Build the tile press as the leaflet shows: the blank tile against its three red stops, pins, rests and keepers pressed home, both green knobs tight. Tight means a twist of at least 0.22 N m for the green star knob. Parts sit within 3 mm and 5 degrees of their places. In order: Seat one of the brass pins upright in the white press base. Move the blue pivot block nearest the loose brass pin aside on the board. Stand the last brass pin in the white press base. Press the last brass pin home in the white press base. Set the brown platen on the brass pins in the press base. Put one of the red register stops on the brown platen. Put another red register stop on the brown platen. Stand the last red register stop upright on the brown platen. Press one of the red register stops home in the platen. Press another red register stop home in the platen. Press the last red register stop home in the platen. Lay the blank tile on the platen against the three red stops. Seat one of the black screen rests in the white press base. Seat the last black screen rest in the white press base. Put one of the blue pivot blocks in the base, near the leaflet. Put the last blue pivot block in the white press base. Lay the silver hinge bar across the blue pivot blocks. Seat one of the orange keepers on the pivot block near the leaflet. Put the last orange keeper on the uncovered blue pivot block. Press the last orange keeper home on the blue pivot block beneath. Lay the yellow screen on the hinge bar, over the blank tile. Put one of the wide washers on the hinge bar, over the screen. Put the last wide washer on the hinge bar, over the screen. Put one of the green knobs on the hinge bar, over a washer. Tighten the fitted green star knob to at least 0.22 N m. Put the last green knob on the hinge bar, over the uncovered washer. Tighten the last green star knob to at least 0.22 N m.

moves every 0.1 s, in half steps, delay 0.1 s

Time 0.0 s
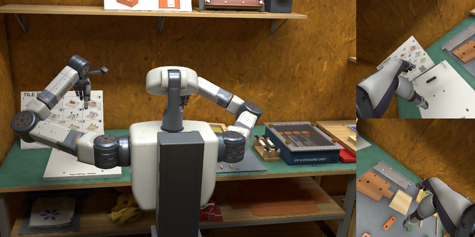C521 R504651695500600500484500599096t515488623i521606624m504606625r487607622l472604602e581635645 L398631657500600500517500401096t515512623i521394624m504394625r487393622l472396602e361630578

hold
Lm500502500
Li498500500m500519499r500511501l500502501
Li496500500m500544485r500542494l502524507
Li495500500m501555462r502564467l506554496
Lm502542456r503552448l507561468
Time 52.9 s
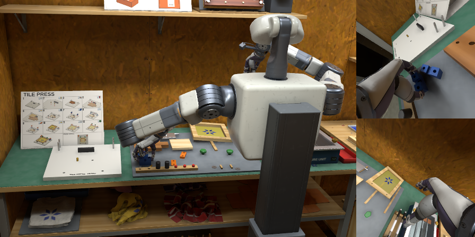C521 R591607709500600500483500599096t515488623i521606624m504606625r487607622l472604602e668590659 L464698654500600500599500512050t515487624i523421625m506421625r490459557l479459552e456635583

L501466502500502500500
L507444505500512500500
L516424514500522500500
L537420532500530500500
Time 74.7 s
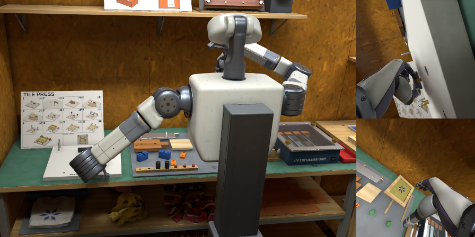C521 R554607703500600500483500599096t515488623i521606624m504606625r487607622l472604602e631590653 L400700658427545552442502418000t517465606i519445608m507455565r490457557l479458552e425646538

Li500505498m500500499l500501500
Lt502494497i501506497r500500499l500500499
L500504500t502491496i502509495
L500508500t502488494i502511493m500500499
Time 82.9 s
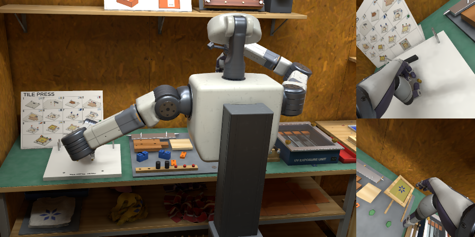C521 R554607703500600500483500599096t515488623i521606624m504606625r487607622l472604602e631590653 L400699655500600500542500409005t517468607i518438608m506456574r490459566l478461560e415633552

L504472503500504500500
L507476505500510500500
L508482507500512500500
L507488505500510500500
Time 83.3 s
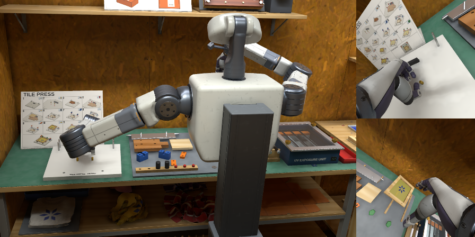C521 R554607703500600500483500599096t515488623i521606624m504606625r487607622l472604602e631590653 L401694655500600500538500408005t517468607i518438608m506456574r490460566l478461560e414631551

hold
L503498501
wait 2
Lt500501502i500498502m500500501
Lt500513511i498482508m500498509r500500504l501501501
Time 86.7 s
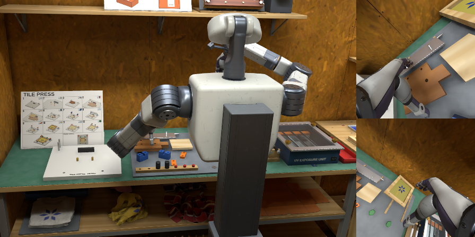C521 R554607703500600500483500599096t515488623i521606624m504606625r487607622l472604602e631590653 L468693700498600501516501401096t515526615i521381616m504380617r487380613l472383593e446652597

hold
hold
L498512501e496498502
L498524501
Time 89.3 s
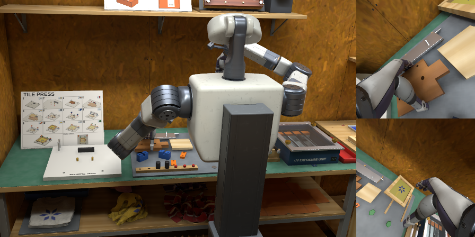C521 R554607703500600500483500599096t515488623i521606624m504606625r487607622l472604602e631590653 L468700700498600501516501401096t516515621i521390621m504390623r487390620l472396602e447654597

Lt498480503
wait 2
L500494500t497481503i500517505r501506502
L500486500
L498474501501500502500
L497464499
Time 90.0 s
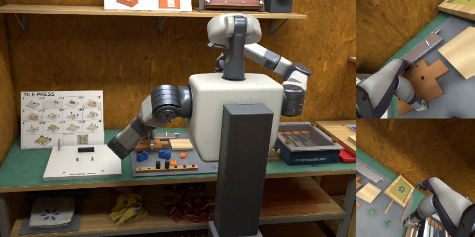C521 R554607703500600500483500599096t515488623i521606624m504606625r487607622l472604602e631590653 L468699700498600501516501401096t516515621i521389621m504389623r487390620l472396602e447654597

L480452488
L459446474t496482503
L430448458
L416460447
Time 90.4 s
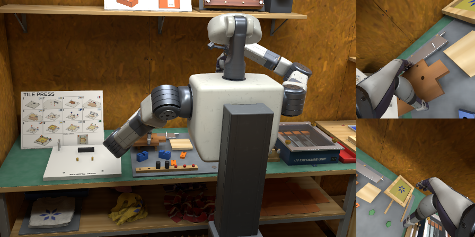C521 R554607703500600500483500599096t515488623i521606624m504606625r487607622l472604602e631590653 L463690697498600501516501401096t515515621i521389621m504389623r488390620l472396602e442651595

L405472440
L402478439
L403484440
L403488440e441460432
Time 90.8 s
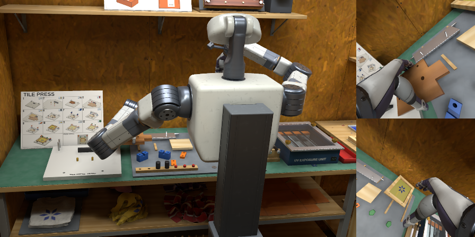C521 R554607703500600500483500599096t515488623i521606624m504606625r487607622l472604602e631590653 L444685686498600501516502401096t514515621i521389621m504390623r488390620l472396602e430647583

L402494439e445456430
L402498439
L401502437
L402506439499498498500t498483502r501507502
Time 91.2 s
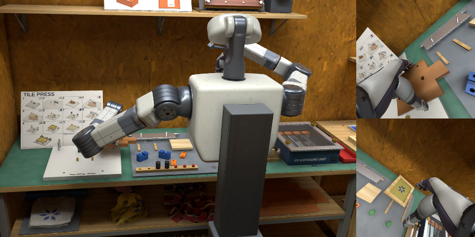C521 R554607703500600500483500599096t515488623i521606624m504606625r487607622l472604602e631590653 L425684674498600501516502401096t514515621i521389621m504390623r488390620l472396602e420639569

L402512439
L403518440
L408524442
L416530447
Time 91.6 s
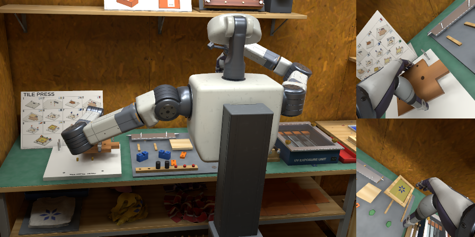C521 R554607703500600500483500599096t515488623i521606624m504606625r487607622l472604602e631590653 L407687663499600501517501401096t515514622i521389621m504389622r488390620l472396602e413630557

L437536458
L459534474t496485502i500519505m501509502r500508502
L483522489
L494508497
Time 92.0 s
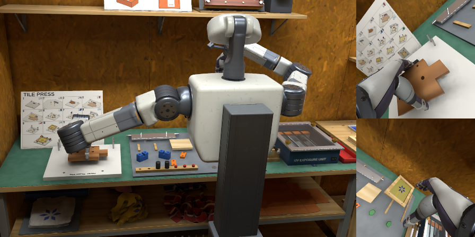C521 R554607703500600500483500599096t515488623i521606624m504606625r487607622l472604602e631590653 L395693655499600501517501401096t515514622i521389621m504389623r488390620l472396602e412627552

hold
hold
hold
L502502499498500501500
L502506499
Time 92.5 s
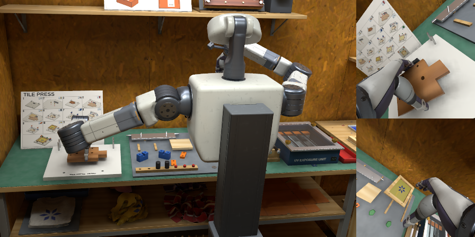C521 R554607703500600500483500599096t515488623i521606624m504606625r487607622l472604602e631590653 L395694655498600501517501401096t515515622i521389621m505390623r488390620l472396602e412627552

L502510499496502500500
L500510500t496485502
L501510502
L500510500
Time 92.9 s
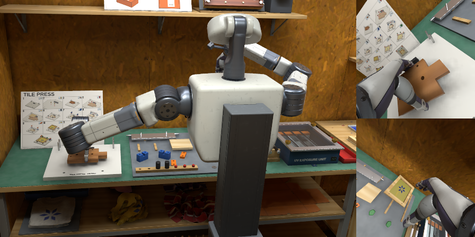C521 R554607703500600500483500599096t515488623i521606624m504606625r487607622l472604602e631590653 L395696655498600499516499401096t515515622i521389621m505390623r488390620l472396602e412628553

L500512500
L499510498
L500510500
L500510500
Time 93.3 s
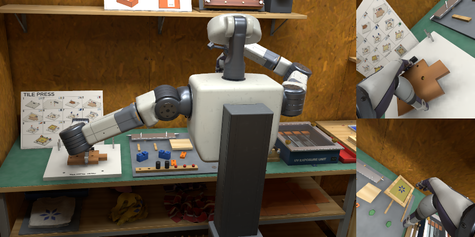C521 R554607703500600500483500599096t515488623i521606624m504606625r487607622l472604602e631590653 L395698655498600499516499401096t515515622i521389621m505390623r488390620l472396602e413629553

L500510500t496489502i499515504m500507501r501506502
Lt499496501i500506502m500503501r500502501
Lt500501499i500499499m500499499r500499499l500499499
Lt500502498i500497498m500497498r500497498l500497498
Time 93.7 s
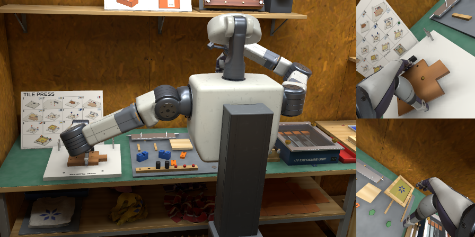C521 R554607703500600500483500599096t515488623i521606624m504606625r487607622l472604602e631590653 L395700655498600499516499401096t515516621i521389621m505389623r488390620l472396602e413630554

L501498497t500504498i500495497m500495497r500495497l500495497
Lt497506496i500494496m500494496r500493496l500492495
L500496500t500505497i500497498m500496498r500495497
Lr500498498l500496497
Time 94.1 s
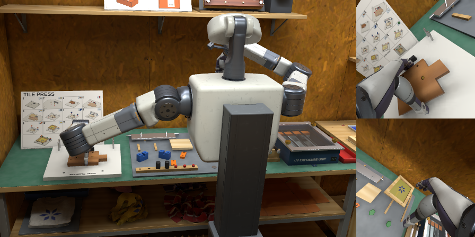C521 R554607703500600500483500599096t515488623i521606624m504606625r487607622l472604602e631590653 L395699655498600499516499401096t514522618i521383618m505384619r488383616l472389598e413630553

Ll500498498
L500500500m499500500
hold
hold
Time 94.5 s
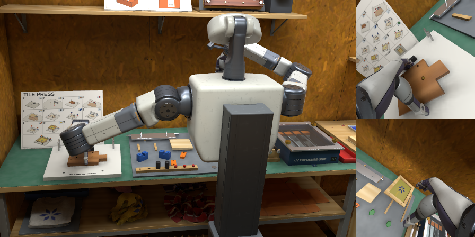C521 R554607703500600500483500599096t515488623i521606624m504606625r487607622l472604602e631590653 L395699655498600499516499401096t515523617i521383617m504383619r488383615l472389597e413630554

L500488500l500497497
L502478499
L504472500500506500500
L508474498502510499500
L509480500502512499500
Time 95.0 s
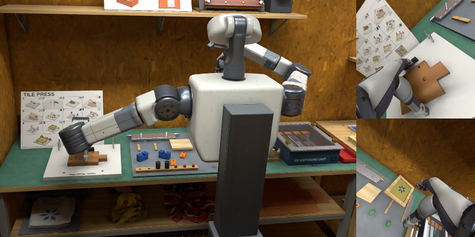C521 R554607703500600500483500599096t515488623i521606624m504606625r487607622l472604602e631590653 L396696655498600498515499401096t515523617i521383617m504383619r488383615l473389597e412628553

L509486500499510498500
hold
L502496499500502500500
hold
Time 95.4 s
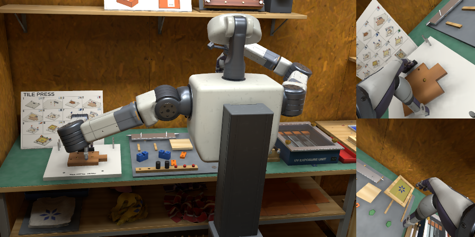C521 R554607703500600500483500599096t515488623i521606624m504606625r487607622l472604602e631590653 L397693655499600499509499400096t515523617i521383617m504383619r488383615l473389597e411626553

hold
hold
Lt500499501i500501501l499497498
Lt500497502i501503502m501502501r500509503
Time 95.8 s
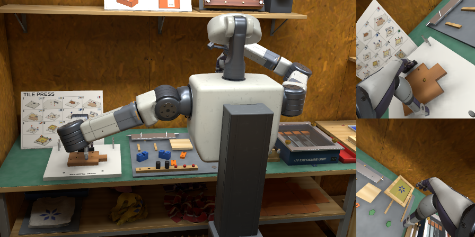C521 R554607703500600500483500599096t515488623i521606624m504606625r487607622l472604602e631590653 L397693655499600499508499400096t515523617i521383617m504383619r488383615l473389597e411626552

Lt500494504i502507505m502505504r500542501l500519509
Lt500491505i502510506m502509505r501567481l504555506
Lt500491504m502509505r502563457l507571479
Lt500494503r502534452l505550456
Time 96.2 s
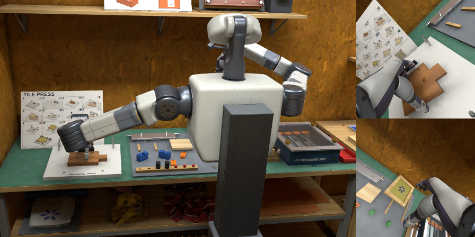C521 R554607703500600500483500599096t515488623i521606624m504606625r487607622l472604602e631590653 L397693655499600499509499400096t515516621i523391623m506389623r488439608l474426607e411626552

Lr501511470l502520461
Lr501502491l501502480
Lr500500498
Lr500500498
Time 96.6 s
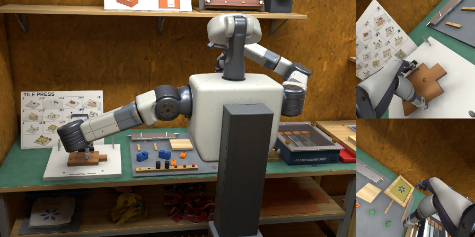C521 R554607703500600500483500599096t515488623i521606624m504606625r487607622l472604602e631590653 L397693655499600499509499400096t515512623i523394624m507393625r490460569l478461562e411626552

L509492500500502500500t500489501i500514501m500513500r500500497l500500498
L526478498500504500500r500500498l500500499
L551466493500508500500t500487501i500513500m500512500
L579462490500510500500t500488500i500510500m500512500
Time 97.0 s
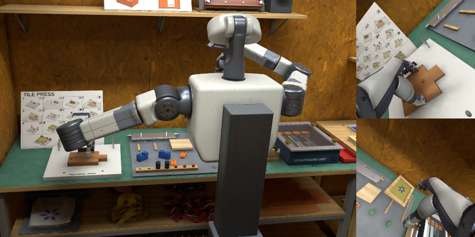C521 R554607703500600500483500599096t515488623i521606624m504606625r487607622l472604602e631590653 L400690655499600499507499400080t515502624i523408626m506405625r490460567l479461560e411625552

L600466488500512500500t500488500i500512500m500512500
L609474488499512498500t500488500i500512500m500512500
L613480488499514498500t500489500i500511500m500512500
L613486488499514498500t500489500i500512500m500512500
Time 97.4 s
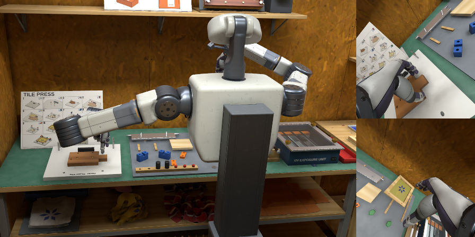C521 R554607703500600500483500599096t515488623i521606624m504606625r487607622l472604602e631590653 L419684652499600499499499400053t515488624i523421625m506419625r490460566l479461560e409620548

L615490487500514500500t500491500i500512500m500512500
L615494487500514500500t500491500i500506500m500507500
L613496488502514499500t500492500i500504500m500505500
L614496489501514497500t500496500m500503500
